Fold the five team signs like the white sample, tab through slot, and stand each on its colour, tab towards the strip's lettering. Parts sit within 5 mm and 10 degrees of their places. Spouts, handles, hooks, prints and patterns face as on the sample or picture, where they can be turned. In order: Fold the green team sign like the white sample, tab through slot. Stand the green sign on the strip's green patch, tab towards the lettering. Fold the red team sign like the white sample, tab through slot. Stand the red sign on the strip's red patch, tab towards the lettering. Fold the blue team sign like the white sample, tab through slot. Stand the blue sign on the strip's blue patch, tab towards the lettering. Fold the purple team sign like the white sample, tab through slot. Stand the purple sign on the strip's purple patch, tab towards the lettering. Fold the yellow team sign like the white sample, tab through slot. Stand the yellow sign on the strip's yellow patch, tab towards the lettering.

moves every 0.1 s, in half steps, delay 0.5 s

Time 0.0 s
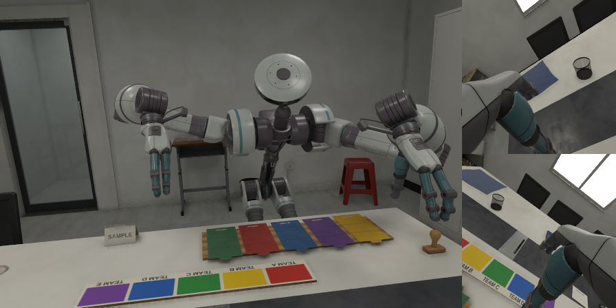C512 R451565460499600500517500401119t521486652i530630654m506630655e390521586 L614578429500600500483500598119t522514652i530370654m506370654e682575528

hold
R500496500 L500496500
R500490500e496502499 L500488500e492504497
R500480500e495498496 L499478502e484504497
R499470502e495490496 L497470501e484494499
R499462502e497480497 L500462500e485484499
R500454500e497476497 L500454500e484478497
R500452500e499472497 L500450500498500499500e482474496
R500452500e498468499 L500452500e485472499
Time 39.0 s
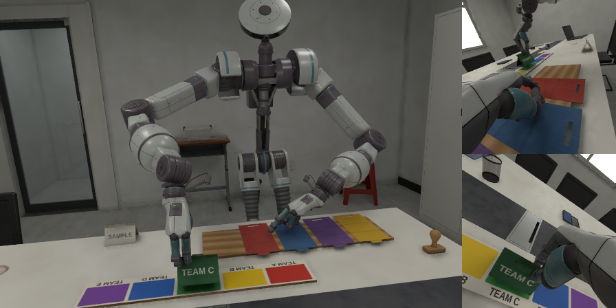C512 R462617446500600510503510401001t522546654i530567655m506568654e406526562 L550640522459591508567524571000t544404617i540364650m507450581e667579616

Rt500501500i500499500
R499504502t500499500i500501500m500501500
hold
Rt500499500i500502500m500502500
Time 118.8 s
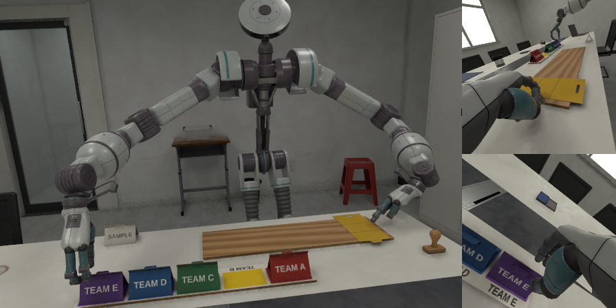C512 R396616438497599512515512402041t521527653i530589655m505589655e408535565 L649640534459591508566523571000t544404617i540364649m507450580e699551647

R588504576504496499500
R616508549504494499500
R625508531504494499500
R629506524504494501500
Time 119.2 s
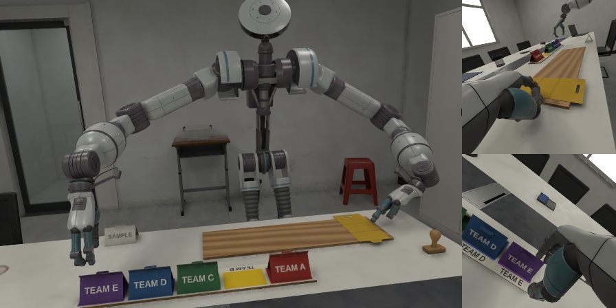C512 R395610453497599511514512402057t521519653i530597655m505597655e393528582 L649640534459591508566523571000t544404617i540364649m507450580e699551647

R628506522504494501500e515522482
R628506522504494501500e518526477
R628504522504494501500
R628506522506494502500
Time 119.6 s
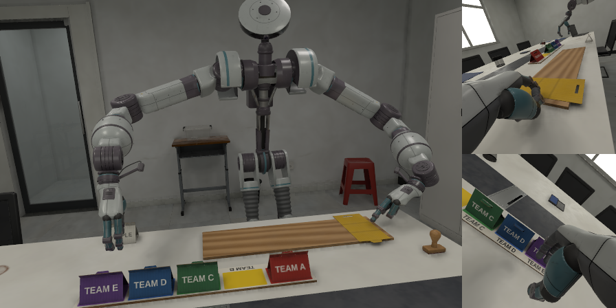C512 R411611470496599512517513402058t521519653i530597655m505597655e385520594 L649640534459591508566523571000t544404617i540364649m507450580e699551647

R626504521504494501500
R626504521504494501500
R628504522503494503500
R628504522503494503500
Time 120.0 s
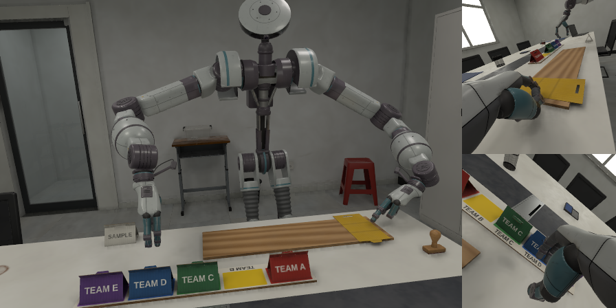C512 R438612474494599514520515403058t521519653i530597655m505597655e387524591 L649640534459591508566523571000t544404617i540364649m507450580e699551647

R628506522503494503500e553548456
R626506521503494503500e558546454
R628504522503494503500e564548454
R628504522504494501500e570548454
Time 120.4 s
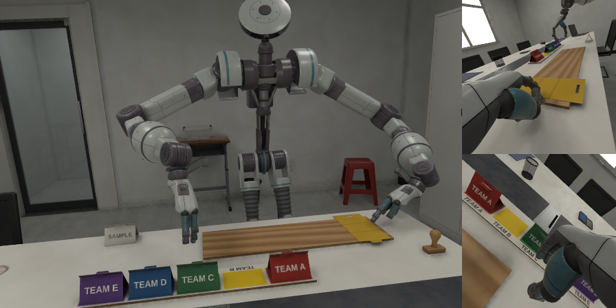C512 R464613479492598517524518405058t521519653i530597655m505597655e394534585 L649640534459591508566523571000t544404617i540364649m507450580e699551647

R627506524504494501500
R626504521503494503500
R625506523501494503500
R626504521501494503500
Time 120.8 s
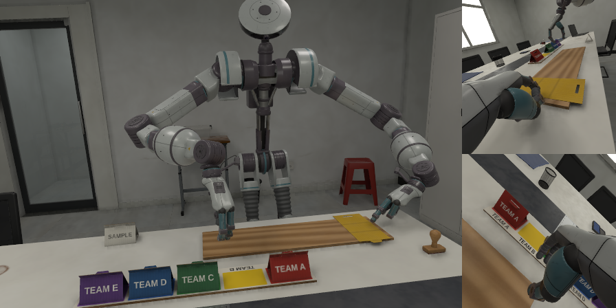C512 R491614483488598518527521406058t521519653i530597655m505597655e405544576 L649640534459591508566523571000t544404617i540364649m507450580e699551647

R627506524503494503500e595532456
R628504522503494503500e599528455
R626504521501494503500e601526462
R625506523501494503500e604526467
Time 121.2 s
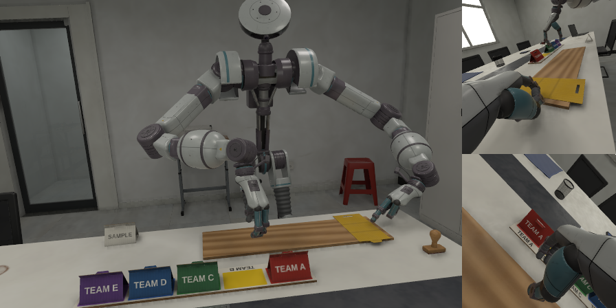C512 R517615488486597520531524408058t521519653i530597655m505597655e422555566 L649640534459591508566523571000t544404617i540364649m507450580e699551647

R626502521501494503500e608520468
R627504524504494501500e611516472
R627506524504494501500e613512477
R625504523501494503500e614508481
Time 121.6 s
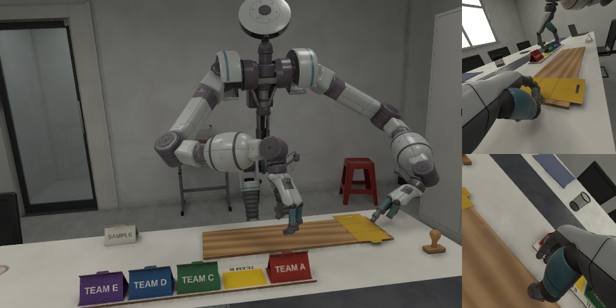C512 R544616492483596521534526410058t521519653i530597655m505597655e442562556 L649640534459591508566523571000t544404617i540364649m507450580e699551647

R625504523501494503500e614504486
R625504523e618500489
R624504520502496501500
R609506520501494503500
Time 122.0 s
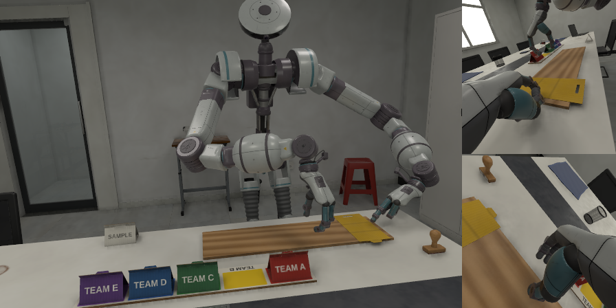C512 R570618497481595523537529412058t521519653i530597655m505597655e464567550 L649640534459591508566523571000t544404617i540364649m507450580e699551647

R590502515501494503500
R564500511502494501500
R542502508502494501500
R520502504
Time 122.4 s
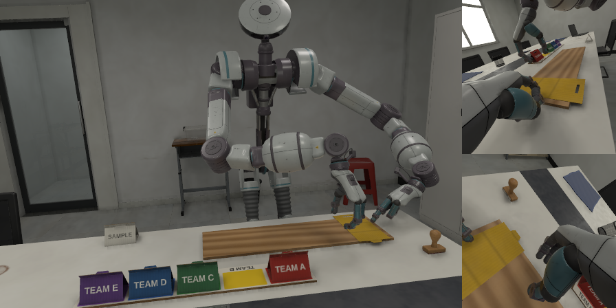C512 R597618501478594524540531414058t521519653i530597655m505597655e489567546 L649640534459591508566523571000t544404617i540364649m507450580e699551647

R506500500
hold
hold
hold
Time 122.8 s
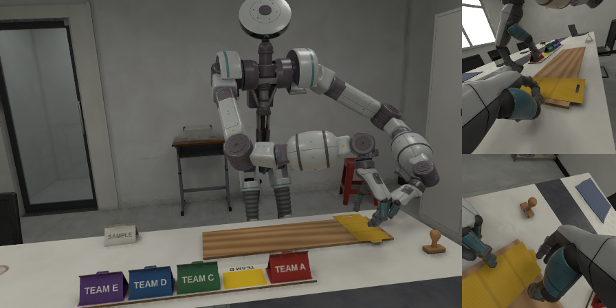C512 R617619504475593525543534416058t521519653i530597655m505597655e509566546 L649640534459591508566523571000t544404617i540364649m507450580e699551647

hold
R515516486497494497500 L499508497498502499500
R528534473493486496500 L497516495
R532546475491486495500e516498501 L497520497
R527548482490490492500 L499518497500502500500
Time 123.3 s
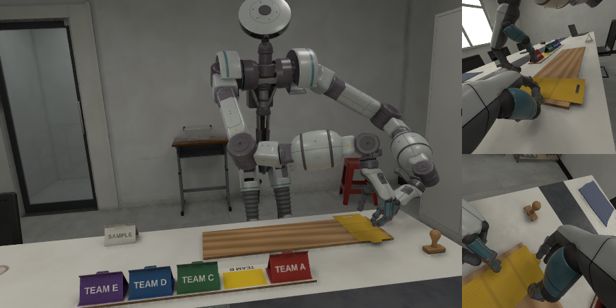C512 R619619505474593525544535417058t521519653i530597655m505597655e512565546 L649640534459591508566523571000t544404617i540364649m507450580e699551647

R519546494490494492500 L502516501
R509544503492498493500 L501516503
R504534506492500493500 L503516503
R499528508492500493500 L501518503i499502501
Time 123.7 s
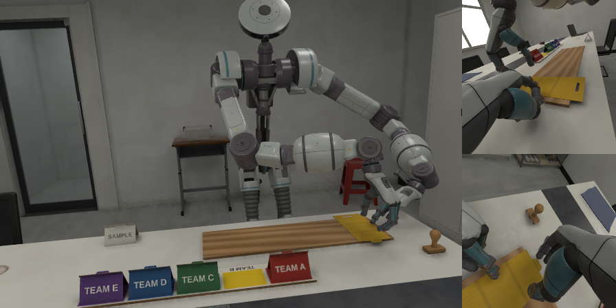C512 R623624501474594521549532419058t521519653i530597655m505597655e514565546 L648642534459591508567524571000t544404617i540364649m507450580e698553646

R497518508493500496500 L501516503i498503502
R499512504
R500506506502500501500 Li496506503
R500504506507500504500 Li496508503
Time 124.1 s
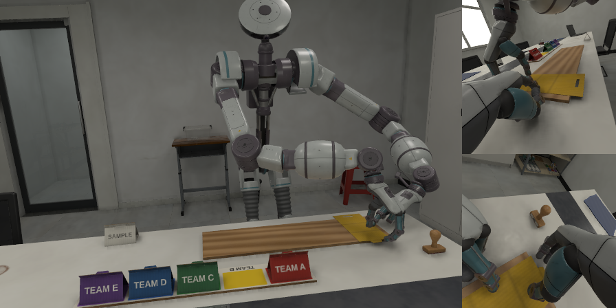C512 R626633500478596514553524419058t521519653i530597655m505597655e515567548 L649645534459591507567525570000t544404617i541362648m507450580e697555645

R501500503515500511500e529480489 Li496508504
R505498497524500516500i500499500e546458475 L496510499504500495500i496509504
R506492494527500520500e554446470 Li495510504
R504486493526498517500e556460483 Li495510504
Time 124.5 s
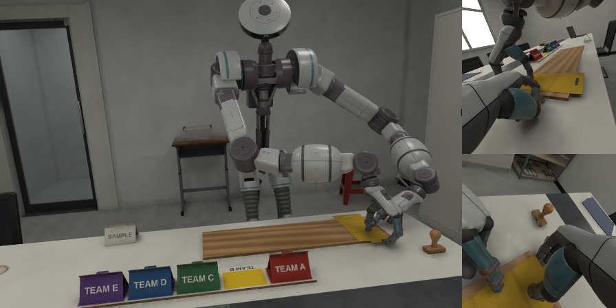C512 R626636501481598510554519418058t521519653i530597654m505597655e513570550 L649646534458590506567526570000t544404617i542359647m507450580e696556645

R503478499517498512500i501497500e535480495
R501472504507500504500 Li495510504
R498470512497500497500i501495500
R497472516490500492500
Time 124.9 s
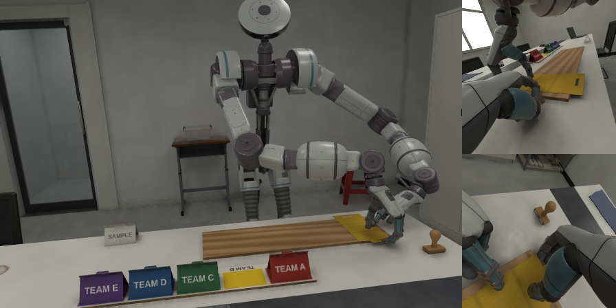C512 R627635502474594521552532421059t521518653i529599654m505597655e517566548 L649645534457590506566527570000t544404617i542360649m507450580e696556645

R496472524484504491500i501493500 Li494510503
R497472533481512487500
R495474540479518487500i500494500 Li494511503
R492478542479524489500 Li495512504
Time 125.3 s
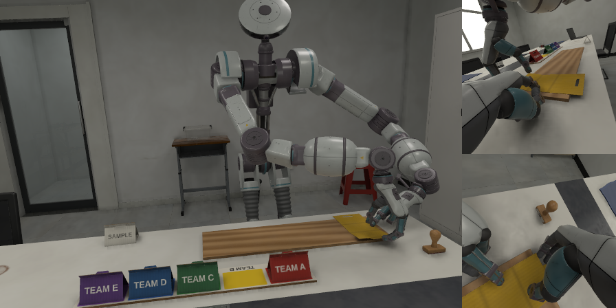C512 R627630502468590530549542424060t521518653i530601655m505597655e524561546 L649645534456590506566528569000t544404617i541361649m507450580e696557646

R489484547478528490500 L500512500i495512504
R485490550478530490500i500499500e475532523 Li495512504
R480496552481530487500i499500500e470534528 L499514502i495512504
R477500551480530483500e468540533 Li495513504
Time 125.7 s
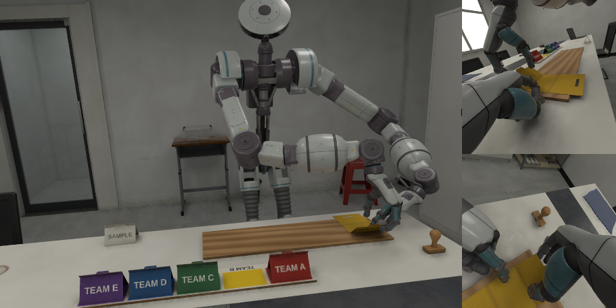C512 R626625507477595519548528417057t521518653i531595655m505597655e516564546 L649645533457590506567528569000t544404617i540362649m507450580e696557645

R478498552479528482500i500501500e470540539
R480498552477526486500e477538537 Li495513505
R487494551476518490500i500501500e485528531
R490500547479508493500i500501499e490522524
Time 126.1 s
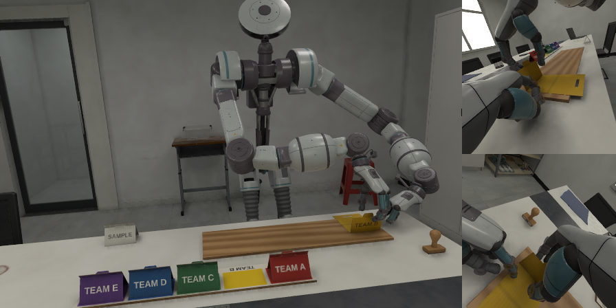C512 R624622516488599507531510405057t521518653i530594655m505597655e509571551 L648645533457590506567528569000t544404617i540362649m507450580e696557645

R494506538482504496500e492514516
R496516530485502499500
R497520520487500500500i500501500
R499520516489498501500m501500500
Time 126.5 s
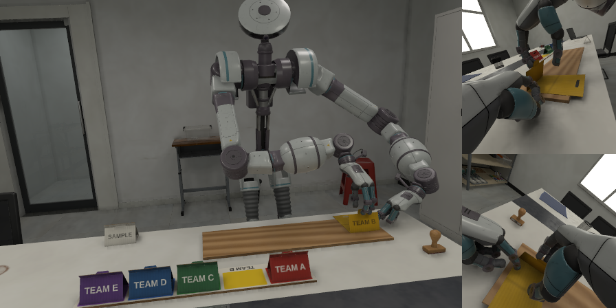C512 R620621527500600492512492401057t521518653i530596655m505597655e502579558 L648645533457590506566528569000t544404617i540364649m507450580e696557645

R500520513492500499500
R501520511494500500500m501500499
R501520509496500501500 Li495513504
R499518508496500501500m500499499
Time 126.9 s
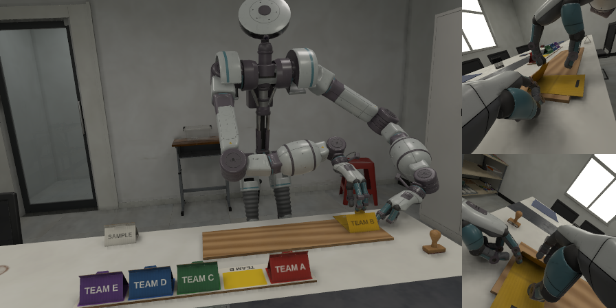C512 R619622534502598479509479403058t521518653i530597654m505597655e500583562 L648645533457590506566528569000t544404617i540364650m507450580e696557645

R499518510496500499500m500499500
R499518515496502499500i500499501
R503518528500506500500
R508514540502512501500e527516528 Li496513503
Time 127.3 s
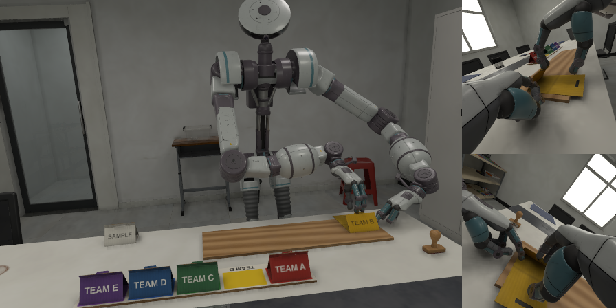C512 R618625537503596473509472404059t521518653i530597654m506598654e500585565 L648645533456590505566528569000t544404617i540363650m507450580e696557645

R511518537506516502500e537516529 L501516503
R515522524510518501500e539514530
R514522509510514501500
R510514501508508501500 Li495514504
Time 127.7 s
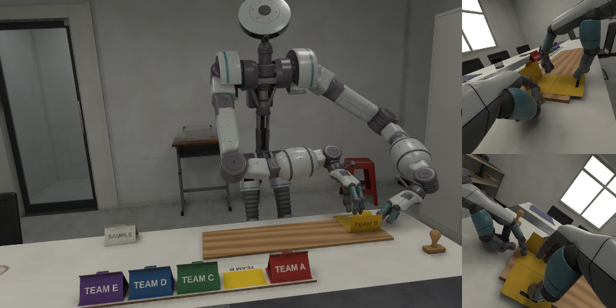C512 R618629540503595470508470405058t521518653i530597655m506597654e500587567 L648645533456590506566528569000t544404617i540364650m507450580e696557645

R505508497
hold
Li495515505
Li495513505
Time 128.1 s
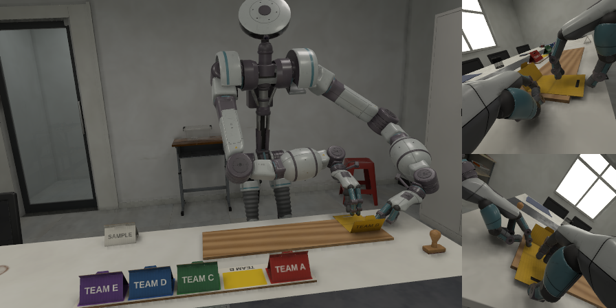C512 R620633547499597475497475403058t521518653i530597655m506597654e506590573 L648645533457590506566528569000t544404617i540364649m507450580e696557645

Li495514505
Li495513504
R501502498
R501502496
Li495513504
hold
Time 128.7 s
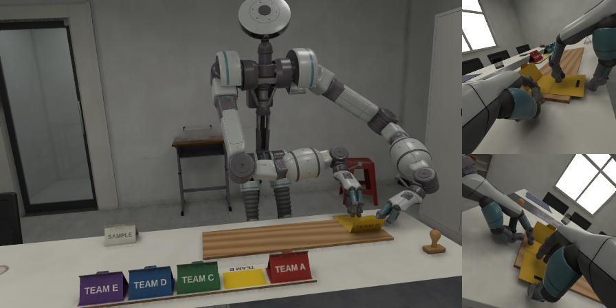C512 R621634547499597477495477403058t521518653i530597655m506597654e509591575 L648645533457590506566528569000t544404617i540364650m507450580e696557645

hold
R499508496504502499500 L501516504
R497514491 L500516506i495512504
R497514489
R501506490498500499500
R502502494487500502500
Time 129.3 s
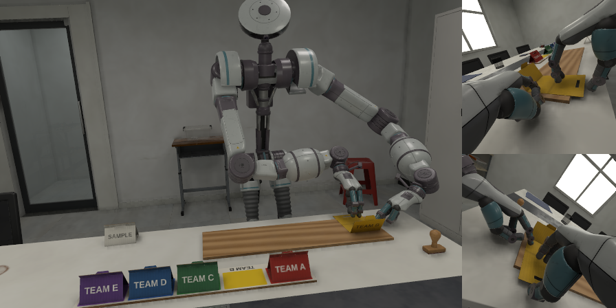C512 R621634546499597477495477403058t521518653i530597655m506597654e509591575 L648645533456590506566528569000t544404617i540364650m507450580e696557645

R501498498472500501500t501501500
R501496504463500502500t501502500e511496497
R500496506461500502500t501503500 Li496513504
R503492505463500502500e513506513
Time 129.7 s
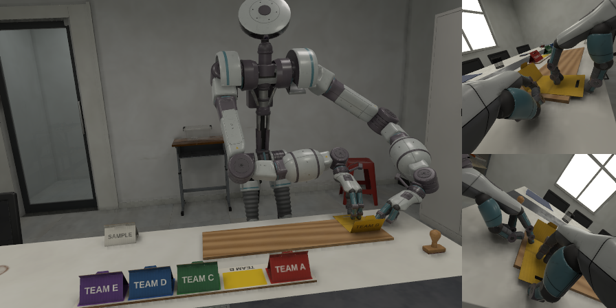C512 R620636545499598479494479402059t521518653i530597655m506597654e508591575 L648645533457590506566528570000t544404617i540364650m507450580e696557646

R503486505468500502500t501504500e507518530
R502480501480500502500e500518532
R500472494t502506500e497508514 Li497513504
R501464484500500500500
